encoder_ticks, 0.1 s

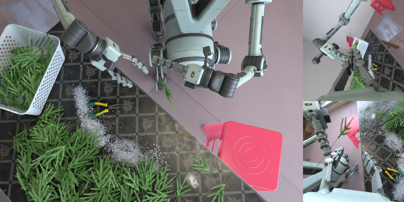R joints -25 103 50 105 -44 77 6, 483 -272 293, 25 63 -74, 45 -75 -48, 63. L joints 62 0 -34 89 -71 81 -98, 438 -196 313, -46 -87 -19, -37 38 -85, 0. Torso joints 135. Camera 786 -225 1095, -26 0 -97, 3 100 0
1763,3220,2619,3247,1549,2922,2118,63,2748,2050,1666,3066,1238,2967,930,0,135

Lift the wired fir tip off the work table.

1725,3210,2610,3207,1553,2952,1958,81,2758,2066,1643,3079,1215,2954,1039,0,134
